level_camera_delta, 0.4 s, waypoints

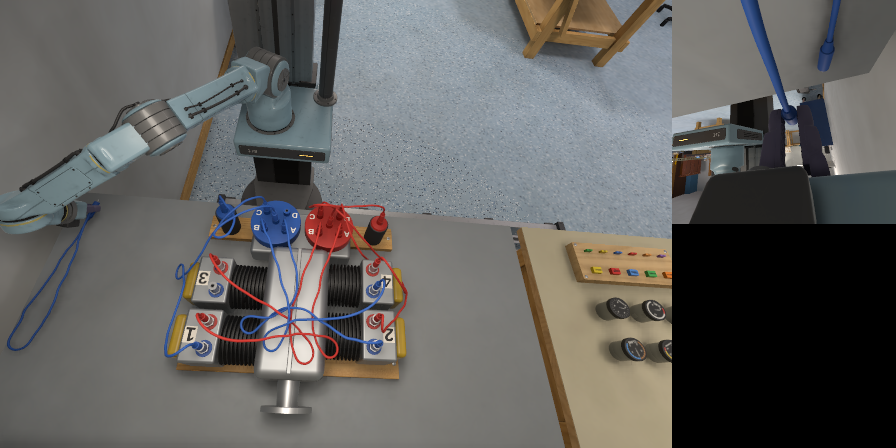R -579 809 440, 10 84 54, -99 2 16, 12. Base. Camera 883, 9 88 46, 99 -10 0

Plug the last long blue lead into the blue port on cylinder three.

R568386458461467479488 B500500500
